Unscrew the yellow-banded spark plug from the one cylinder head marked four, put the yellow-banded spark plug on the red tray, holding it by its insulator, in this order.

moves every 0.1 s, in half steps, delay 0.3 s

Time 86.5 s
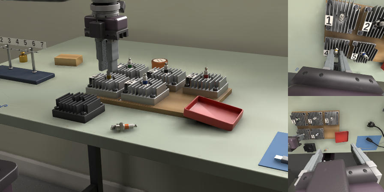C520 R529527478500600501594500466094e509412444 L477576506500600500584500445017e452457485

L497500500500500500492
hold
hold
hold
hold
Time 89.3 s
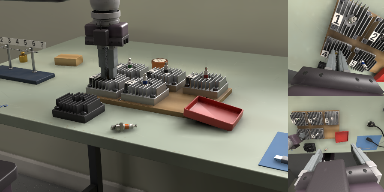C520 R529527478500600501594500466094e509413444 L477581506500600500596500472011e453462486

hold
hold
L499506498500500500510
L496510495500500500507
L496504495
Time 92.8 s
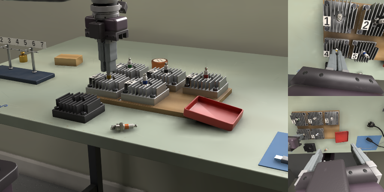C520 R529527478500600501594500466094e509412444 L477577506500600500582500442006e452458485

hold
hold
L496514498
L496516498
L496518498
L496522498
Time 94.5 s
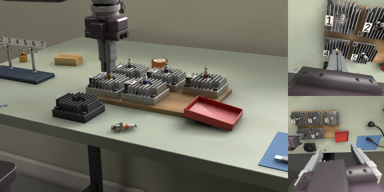C520 R529527478500600501594500466094e509413444 L477577506500600501587500450005e452458485

L496526498500466500500
L495526497498468501500
L496526495498472501500
hold
L496526495500494500500
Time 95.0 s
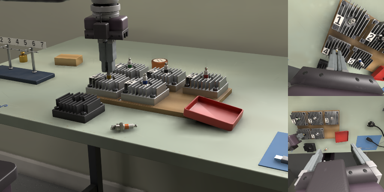C520 R529527478500600501594500466094e509413444 L477577506500600501597500476005e452458485

hold
hold
hold
L496530495
hold
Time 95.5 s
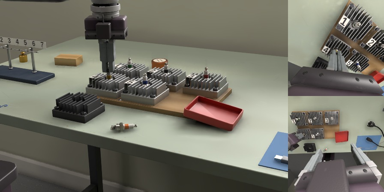C520 R529527478500600501594500466094e509413444 L477577506500600501599500488005e452458485

L496532495
L496534495498494501500
L496534495498486501500
L496534495497474500500
L496534495499466498500
L496534495500470500500
L496534495498480501500
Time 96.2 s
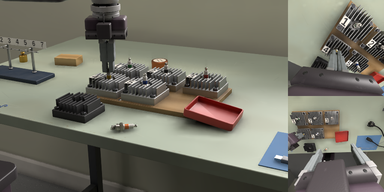C520 R528527478500600501594500466094e509413444 L477577506500600501600500492005e453459485

L496534495498484501500
L496534495498486501500
L496534495498486501500
L496534495498484501500
L496534495498474501500
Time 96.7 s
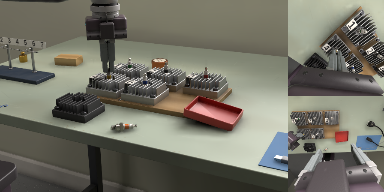C520 R528527478500600501594500466094e509413444 L477577506500600501599500514005e452458485

L498534494498466501500
L498534494500476500500
hold
L499534496497498500500
hold
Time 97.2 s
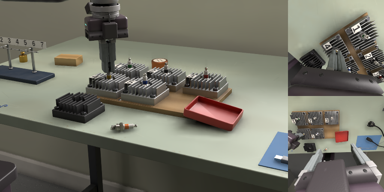C520 R528527478500600501594500466094e509413444 L477577506500600500594500533005e452459485

hold
L496532495500454500500
L496532495500406500500
L498532497498386501500
L502502503500520500500
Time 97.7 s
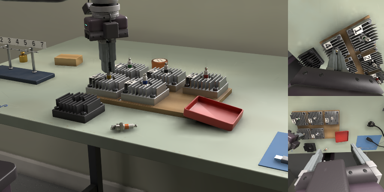C520 R528527478500600501594500466094e509413444 L477577506500600500593500537005e452459485

hold
L502502503
hold
hold
L499498498500500500500
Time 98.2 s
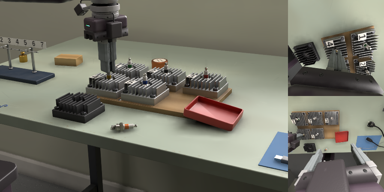C520 R529527478500600501594500466094e509413444 L477577506500600500582500558005e452458485

hold
R499500498
hold
L498498497
hold
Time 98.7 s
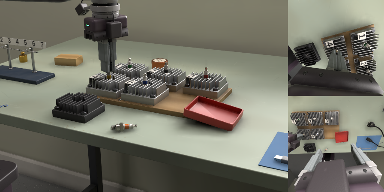C520 R529527479500600501594500466094e509412444 L477577506500600500582500557005e452458485

hold
hold
L498498497500500500515
hold
hold
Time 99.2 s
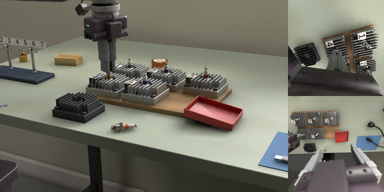C520 R529527479500600501594500466094e509412444 L477577506500600500582500557005e452458485

hold
hold
L498504501
L501510502502498499500
L503514500
L502516499
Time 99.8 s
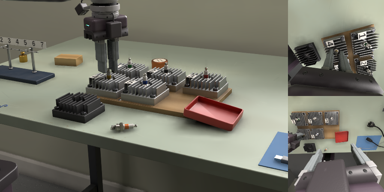C520 R529527478500600501594500466094e509412444 L477577506500600500582500557020e452457485

L499512498
hold
hold
L497500500499500498480
hold
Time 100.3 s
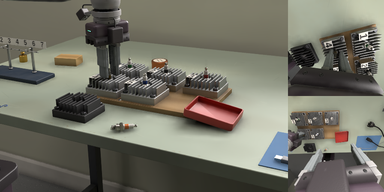C520 R529527478500600501594500466094e509412444 L477580506500600501582500558020e453461485

L499498498
hold
L501498502502490499500
L501498502502450499500
L501498502503408500500
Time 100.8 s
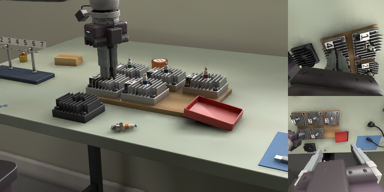C520 R529527478500600501594500466094e509412444 L477580506500600500582500558010e453461485

L501498502503388500500
L501498502502386499500
L501498502502386499500
L502498503502384499500
L502498503502384499500
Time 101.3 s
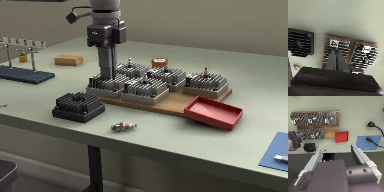C520 R529527478500600501594500466094e509412444 L477580506499600501540499592009e453461485

L502498503502384499500
L502498503502384499500
L502498503502384499500
L502498503503384500500
L502498503503384500500
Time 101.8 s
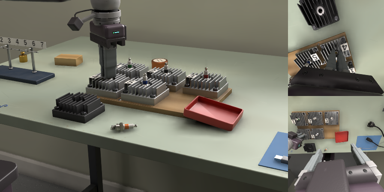C520 R529527478500600501594500466094e509412444 L477580506499600500442499581009e453461485

L501498504503384500500
L501498504502386499500
L500498503503384500500
L500498503503384500500
L500498503503384500500
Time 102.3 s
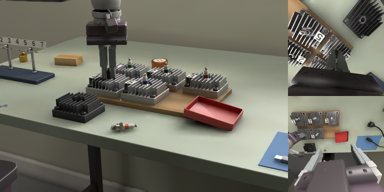C520 R529527478500600501594500466094e509413444 L477580505499600499400499490010e453462485

L500498503500384500500
L500498503500384500500
L500498503501384502500
L500498503501386502500
L501498502503396500500
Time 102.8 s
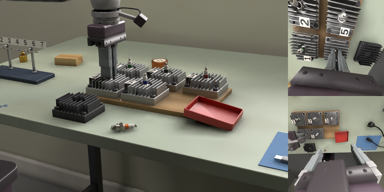C520 R529527478500600501594500466094e509413444 L477580506500600498458499409010e452461486

L501498502502434499500
hold
hold
L501498502500500500512
L500496500502504499500
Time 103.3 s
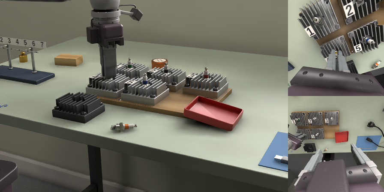C520 R529527478500600501594500466094e509412444 L477580506500600499544499410010e452461486

L496494498503516500500
L496494498503552500500
L499496498500588500500
L499498498500608500500
L499498498500612500500
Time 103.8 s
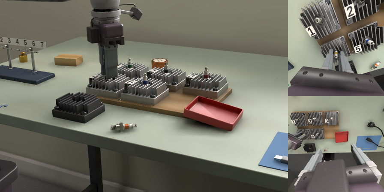C520 R529527479500600501594500466094e509412444 L477580506500600500541500409022e452461485

L499498498499614498500
L497498500499614498500
L497498500500614500500
L499498498500612500500
L499498498500612500500
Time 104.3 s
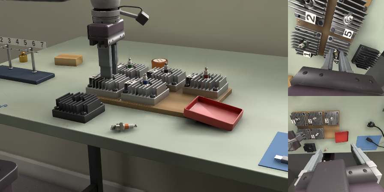C520 R529527478500600501594500466094e509412444 L477579506500600500453500412022e453460485

L497500500500612500500
L497500500500614500500
L499498498499614498500
L499498498499612498500
L497498500500612500500
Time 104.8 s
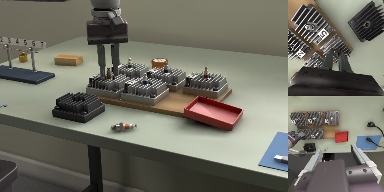C520 R529527478500600501594500466094e509412444 L477580506500600500400500495022e453460485

L497498500500614500500
L499498498500614500500
L499498498500612500500
L499498498500612500500
L497498500500614500500
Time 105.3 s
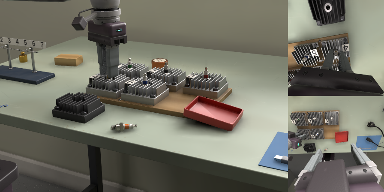C520 R529527478500600501594500466094e509412444 L477580506500600500444500583022e452461485

L497498500500614500500
L497498500500612500500
L499498498500612500500
L498500497499614498500
L496500498499614498500
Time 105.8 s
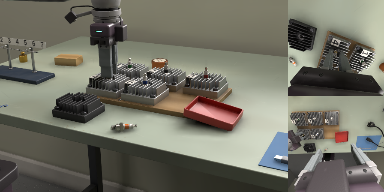C520 R529527478500600501594500466094e509412444 L477579506499600500543500590022e453461485

L497498500502612499500
L499498498502612499500
L499498498500612500500
L497498500499604498479
L497498500499564498500
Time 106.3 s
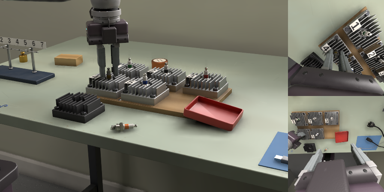C520 R529527478500600501594500466094e509412444 L477580506500600500599500510022e453461485

L497498500500512500500
L499498498500452500500
L499498498500410500500
L499498498500390500500
L499498498501386502500
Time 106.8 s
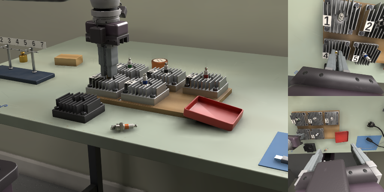C520 R529527478500600501594500466094e509412444 L477580506500600500584500446010e453460485

L500498497501386502500
L500498497500386500500
L502498499500386500500
L502498499500386500500
L502498499500386500500
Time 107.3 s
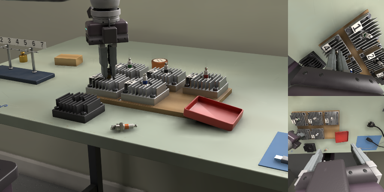C520 R529527478500600501594500466094e509412444 L477579506499600500594500535009e453460485

L502498499502388499500
L503498500502388499500
L503498500500386500500
L503498500500386500500
L503498500502386499500
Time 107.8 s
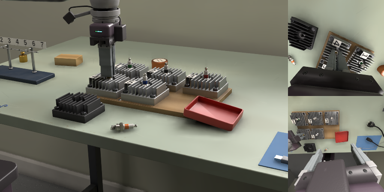C520 R529527478500600501594500466094e509412444 L476579506499600500518500598009e453460485

L504498502502386499500
L502498503502388499500
L502498503502388499500
L502498503502386499500
L502498503502386499500
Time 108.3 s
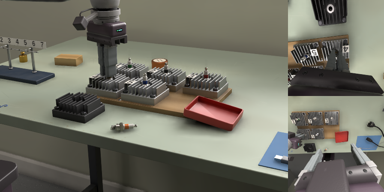C520 R529527478500600501594500466094e509412444 L477579505499600499425500566009e453460485

L501498504503386500500
L500498503503386500500
L500496503503388500500
L500496503503386500500
L500496503503386500500
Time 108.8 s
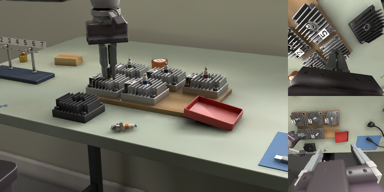C520 R529527478500600501594500466094e509413444 L477579505500600499405499470009e453460485

L498496501503386500500
L498494501502386499500
L498494501502388499500
L498494501501396502500
L498494501501434502500
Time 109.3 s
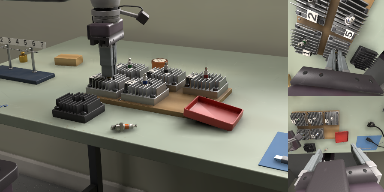C520 R529527478500600501594500466094e509412444 L477579506500600500477500403009e453460485

L497494500500474500500
hold
hold
L497496500502504499512
L497500500502516499500
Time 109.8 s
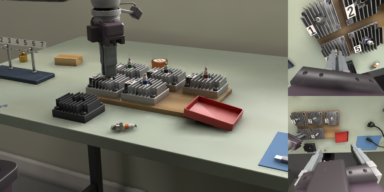C520 R529527478500600501594500466094e509412444 L477579506500600500546500411009e453460485

L496502498500552500500
L499502498500590500500
L499500498500610500500
L498498497500612500500
L498498497500612500500
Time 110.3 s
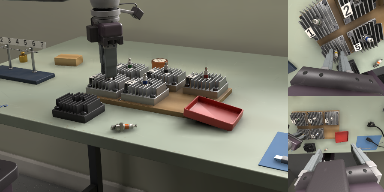C520 R529527478500600501594500466094e509412444 L477579506500600500531500405021e453460485

L497498500500614500500
L497498500500614500500
L497498500499612498500
L499498498497612500500
L499498498500614500500
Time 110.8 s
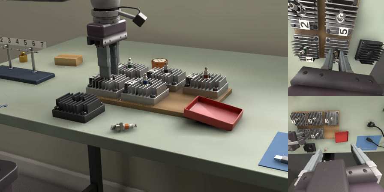C520 R529527478500600501594500466094e509412444 L477580506500600500435500424021e453460485

L499498498500614500500
L496500498500612500500
L497498500500612500500
L497498500500612500500
L499498498500614500500
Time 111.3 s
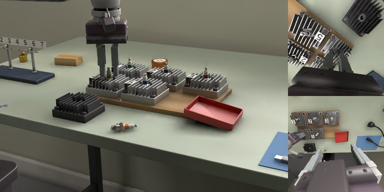C520 R529527478500600501594500466094e509412444 L477579506500600500401500516021e453460485

L499498498500614500500
L499498498499612498500
L497498500499612498500
L497500500500612500500
L497498500500614500500
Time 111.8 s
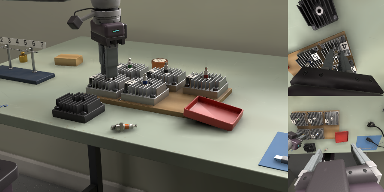C520 R529527478500600501594500466094e509412444 L477579506500600500463500593021e453460485

L499498498500614500500
L499498498500612500500
L499498498500612500500
L497498500499614498500
L496498498499614498500
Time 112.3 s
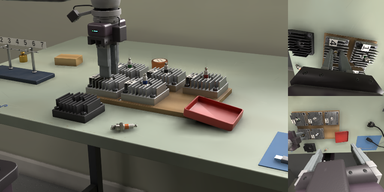C520 R529527478500600501594500466094e509412444 L477579506499600500560501580021e453461485

L497498500500612497500
L499498498502612499500
L499498498500604500479
L499498498500564500500
L497498500500510500500
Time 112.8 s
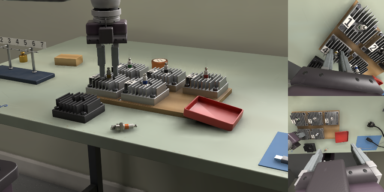C520 R529527478500600501594500466094e509412444 L477579506500600500599500490021e453460485

L499500498500452500500
L499500498500410500500
L499500498502390499500
L499500498502386499500
L500500497500384500500
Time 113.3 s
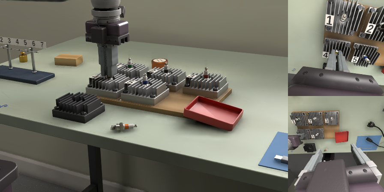C520 R529527478500600501594500466094e509412444 L477579506499600500590501457009e453460485

L500500497500384500500
L502500499500386500500
L502500499500386500500
L502500499500386500500
L502500499500386500500
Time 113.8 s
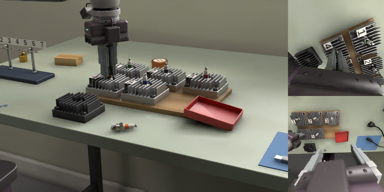C520 R529527478500600501594500466094e509412444 L477579506500600500584500554009e452460485

L503500500500384500500
L503500500500384500500
L503500500500384500500
L503500500502386499500
L504500502502386499500
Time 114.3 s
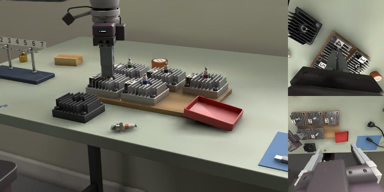C520 R529527478500600501594500466094e509413444 L476579506500600500498500600009e452460485

L502500503502386499500
L502500503502384499500
L502500503502384499500
L502498503502386499500
L501498504502386499500
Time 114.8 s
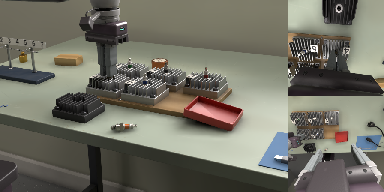C520 R529527478500600501594500466094e509413444 L477579505499600499414500550009e453460485

L500498503503386500500
L500498503503384500500
L500498503503384500500
L500496503502386499500
L498496501503386500500
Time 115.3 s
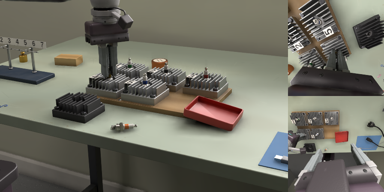C520 R529527478500600501594500466094e509413444 L477579505500600499412499452009e453460485

L498496501501386502500
L498494501500386500500
L498494501502394499500
L498494501503432500500
hold
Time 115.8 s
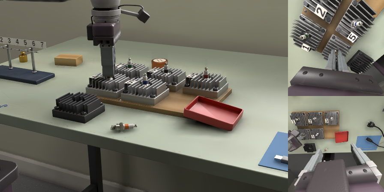C520 R529527478500600501594500466094e509412444 L477579506500600500497500400009e453460485

L497494500500496500500
hold
hold
L497498500500504500512
L496500498500516500500
